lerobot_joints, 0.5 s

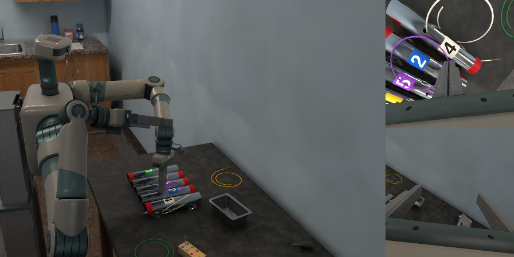R joints 15 72 61 141 -82 91 9, 393 -429 575, 92 25 -29, 35 -86 36, 128. L joints 89 15 -105 110 87 -66 60, 471 -53 100, -8 -17 -98, -57 -80 18, 1. Torso joints 740. Base. Camera 206 -1611 1085, 23 89 -40, 97 -24 2
{"right_j1.pos": 15.5, "right_j2.pos": 72.2, "right_j3.pos": 61.1, "right_j4.pos": 140.7, "right_j5.pos": -82.0, "right_j6.pos": 90.6, "right_j7.pos": 9.0, "right_grip.pos": 100, "left_j1.pos": 89.1, "left_j2.pos": 15.0, "left_j3.pos": -105.0, "left_j4.pos": 110.5, "left_j5.pos": 87.4, "left_j6.pos": -66.0, "left_j7.pos": 59.7, "left_grip.pos": 1, "t1.pos": 739.9, "forward.pos": 0.0, "left.pos": 0.0, "turn_left.pos": 0.0}

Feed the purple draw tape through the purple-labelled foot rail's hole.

{"right_j1.pos": 15.5, "right_j2.pos": 72.4, "right_j3.pos": 61.0, "right_j4.pos": 140.6, "right_j5.pos": -82.0, "right_j6.pos": 90.5, "right_j7.pos": 9.1, "right_grip.pos": 100, "left_j1.pos": 90.5, "left_j2.pos": 21.1, "left_j3.pos": -109.4, "left_j4.pos": 124.6, "left_j5.pos": 69.2, "left_j6.pos": -61.8, "left_j7.pos": 53.3, "left_grip.pos": 0, "t1.pos": 738.8, "forward.pos": 0.1, "left.pos": 0.2, "turn_left.pos": 0.0}
